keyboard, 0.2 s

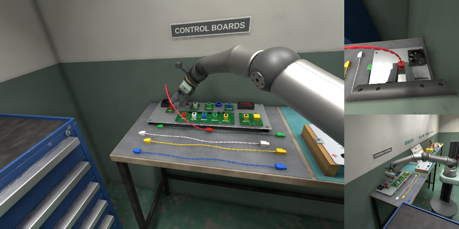R -32 358 775, -68 71 18, 26 0 97, 17. Base. Camera 438, -5 49 87, 100 10 0

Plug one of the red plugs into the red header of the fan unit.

> f6 x17
